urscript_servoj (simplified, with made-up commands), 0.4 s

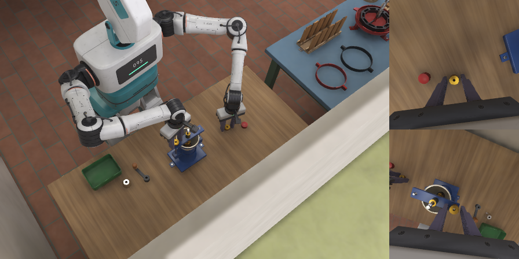R joints 111 22 -105 98 -71 81 68, 433 -60 207, 0 0 -100, 8 -100 0, 39. L joints 96 42 -123 94 -87 61 27, 473 251 14, 0 0 -100, -39 -92 0, 43. Torso joints 339. Base. Camera 942 -532 1546, -32 37 -87, 70 71 4
right: servoj([1.9395, 0.3819, -1.8248, 1.7182, -1.2424, 1.4172, 1.1866])
right: rq_move(177)
left: servoj([1.6774, 0.7400, -2.1491, 1.6471, -1.5229, 1.0654, 0.4699])
left: rq_move(169)
set_torso([0.339])
set_base([0.000, 0.000, 0.0000])

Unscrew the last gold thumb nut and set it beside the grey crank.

right: servoj([2.0262, 0.3582, -1.9288, 1.7201, -1.1668, 1.3363, 2.1130])
left: servoj([1.6783, 0.7400, -2.1488, 1.6477, -1.5224, 1.0664, 0.4701])
set_base([0.000, 0.000, -0.0001])
